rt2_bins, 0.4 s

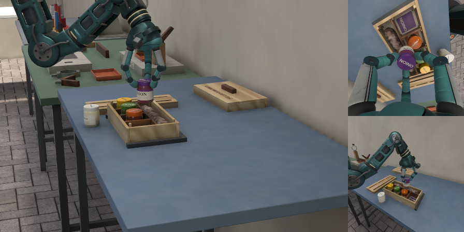R 363 -242 143, 0 1 -100, -40 91 1, 38, tips 0 -27 152, 25 14 152, -23 13 152. Base. Camera -299 -1626 491, 46 84 -28, 88 -48 -2

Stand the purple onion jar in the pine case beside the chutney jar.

0 95 86 113 128 127 110 215 128 128 128 128 128 128 128 128 128 128 128 128
